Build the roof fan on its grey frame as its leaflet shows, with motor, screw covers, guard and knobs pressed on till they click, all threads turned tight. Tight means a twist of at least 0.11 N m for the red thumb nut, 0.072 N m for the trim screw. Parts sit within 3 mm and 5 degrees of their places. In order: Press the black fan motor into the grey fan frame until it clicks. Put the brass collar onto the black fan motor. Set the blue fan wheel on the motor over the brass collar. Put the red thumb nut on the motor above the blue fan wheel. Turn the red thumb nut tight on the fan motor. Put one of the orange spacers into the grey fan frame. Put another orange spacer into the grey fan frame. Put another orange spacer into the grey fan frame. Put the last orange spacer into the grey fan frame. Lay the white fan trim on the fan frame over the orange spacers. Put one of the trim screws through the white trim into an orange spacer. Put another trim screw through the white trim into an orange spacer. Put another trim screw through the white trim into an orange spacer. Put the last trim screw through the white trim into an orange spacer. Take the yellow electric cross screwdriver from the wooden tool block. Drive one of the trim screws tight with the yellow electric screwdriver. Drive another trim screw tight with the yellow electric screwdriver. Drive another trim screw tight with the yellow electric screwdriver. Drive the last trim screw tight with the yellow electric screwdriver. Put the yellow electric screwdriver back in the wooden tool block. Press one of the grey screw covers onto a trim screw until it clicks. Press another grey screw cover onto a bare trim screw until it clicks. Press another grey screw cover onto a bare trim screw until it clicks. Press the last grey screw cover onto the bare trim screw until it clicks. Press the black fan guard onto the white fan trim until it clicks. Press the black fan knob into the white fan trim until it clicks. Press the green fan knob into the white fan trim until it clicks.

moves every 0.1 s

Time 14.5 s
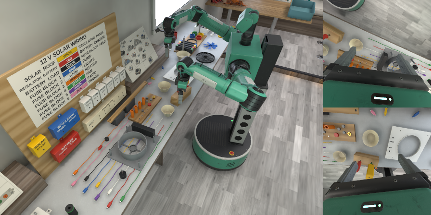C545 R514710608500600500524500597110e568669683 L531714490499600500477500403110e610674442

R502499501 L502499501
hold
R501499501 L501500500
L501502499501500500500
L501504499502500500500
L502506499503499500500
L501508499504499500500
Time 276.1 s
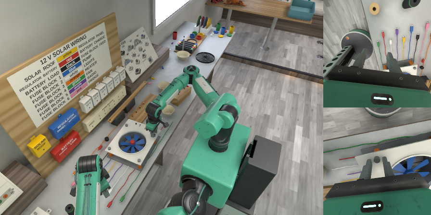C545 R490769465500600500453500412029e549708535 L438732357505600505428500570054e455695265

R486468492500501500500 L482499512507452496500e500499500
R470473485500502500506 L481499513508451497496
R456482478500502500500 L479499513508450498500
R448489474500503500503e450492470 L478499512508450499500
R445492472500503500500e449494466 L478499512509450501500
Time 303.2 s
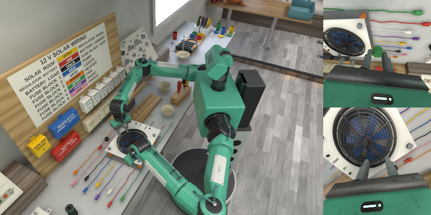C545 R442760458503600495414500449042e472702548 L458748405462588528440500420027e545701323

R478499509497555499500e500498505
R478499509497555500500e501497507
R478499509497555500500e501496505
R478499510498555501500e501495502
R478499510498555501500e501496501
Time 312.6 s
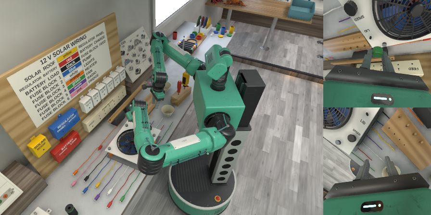C545 R490749506484598492459501591043e498683604 L457752479474589538418500443027e490690371

R513485538 L500513535501505501500e483507530
R510490526 L501519516e491510514
R505494513 L500513502e496509505
L501505498
hold
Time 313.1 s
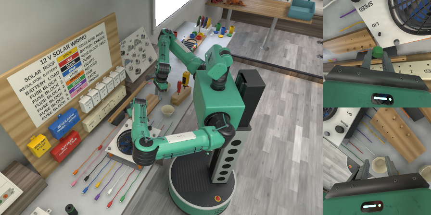C545 R495743521484598492459501591043e510685617 L457759492476588540414500448027e485693380

hold
L501499499
hold
L501499498
R501499498 L501499497
hold
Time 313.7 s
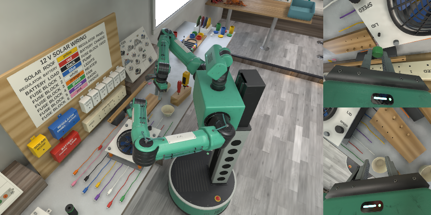C545 R495743521484598493459500591043e510684617 L457759492476588540414500448027e485693379

hold
R501500499
hold
L502505498
L504517496
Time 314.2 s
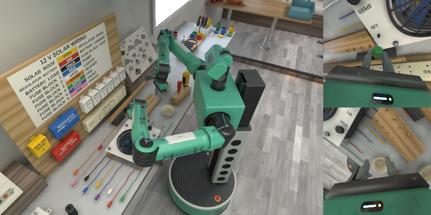C545 R495744520484598493459500591043e510684616 L457761491476588540414500448027e485693379

L506525495
L505523496
L503518497
L501514499
L501513499
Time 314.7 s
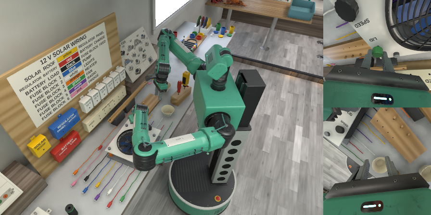C545 R495743520484598493459500591043e510684616 L458769490475588541414500448027e484699378

L501517500e497507505
L500513501e498504503
L501510500e498506504
Le498507504
hold
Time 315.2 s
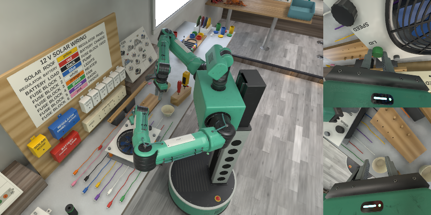C545 R495744520484598493459500591043e510684616 L458772490474587541414499448027e484700378

hold
L500504500
L500499500
L500497500
hold
hold
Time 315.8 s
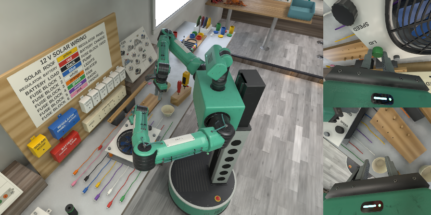C545 R494744520484598493459500591043e510685616 L458772490475588540414500448027e484700378

L500497500500500500508
hold
L500497500500500500515
hold
hold
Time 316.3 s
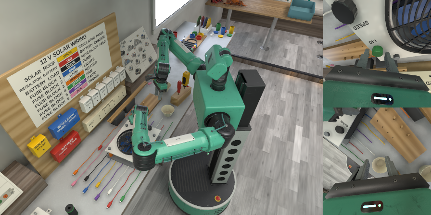C545 R495743520484598493459500591043e510684616 L458771490475588540414500448042e484700379

hold
L501491500
L501476500
L507463498500500500504
L519457495e509475492
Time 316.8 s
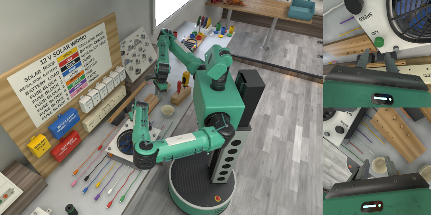C545 R494744520484598493459500591043e510684616 L460761489475588540414500448046e485695378

L532456491500500500510e513471488
L543458489e515472485
L549460487500500500506e517473484
L550462487
L543467489
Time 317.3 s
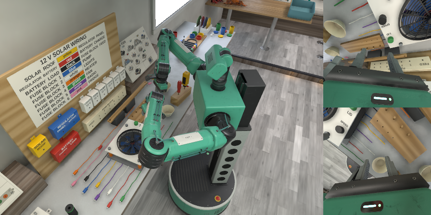C545 R495743520484598493459500591043e510684616 L480742484475588540415499448058e494680370

L533475491
L521484494
L510493497
L503498500500501499503
hold
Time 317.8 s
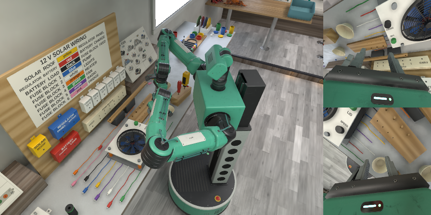C545 R495744520484598493459500591043e510684616 L489734482476588540414500449061e497676367

L501500500500500500500
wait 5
L501499500
hold
L502499500
hold
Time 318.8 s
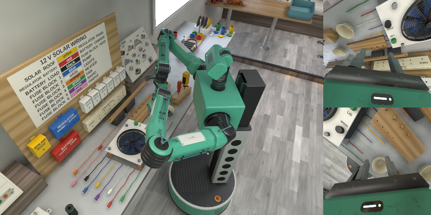C545 R495744520484598493459500591043e510684616 L490734482476588540414500448061e497676368

L501499500
hold
hold
hold
hold
hold
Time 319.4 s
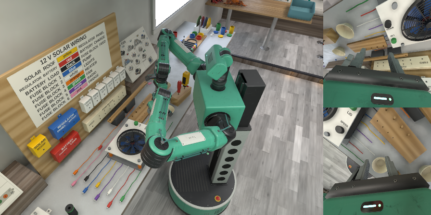C545 R495744520484598493459500591043e510684616 L490734482476588540414500448061e497676368

hold
hold
hold
hold
hold
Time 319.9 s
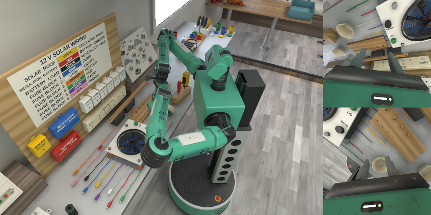C545 R495744520484598493459500591043e510684616 L490734482476588540414500448061e497676368

done
